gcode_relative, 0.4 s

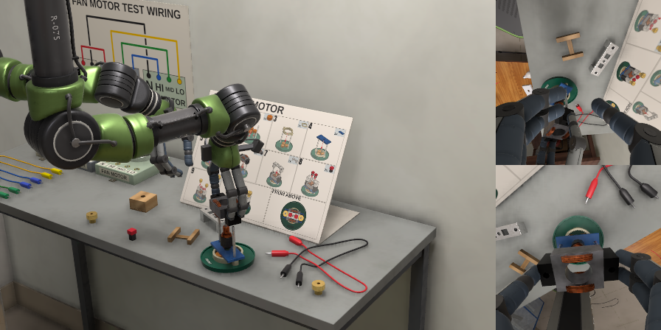R 410 -125 139, -1 0 -100, -8 -100 0, 84, tips 0 -51 145, 12 51 146, -12 51 146. L 373 8 183, 27 -20 -94, 89 43 16, 30, tips 0 24 146, 12 -23 146, -12 -24 146. Base. Camera -266 -1453 855, 44 81 -39, 87 -50 -4

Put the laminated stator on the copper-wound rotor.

T1 G91 G1 X0.2 Y-0.2 Z-10.0 A0.0 B0.0 C0.0 S69.3
T2 G91 G1 X0.0 Y0.0 Z0.0 A0.0 B0.0 C0.0 S30.3
